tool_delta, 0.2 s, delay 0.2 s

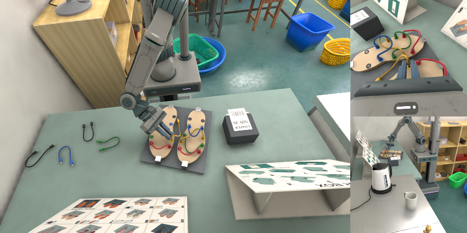R -74 646 348, 63 67 -40, -54 1 -84, 10. Camera 1516, -6 82 57, 100 8 0

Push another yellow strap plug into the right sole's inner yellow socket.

R498500501500500500490
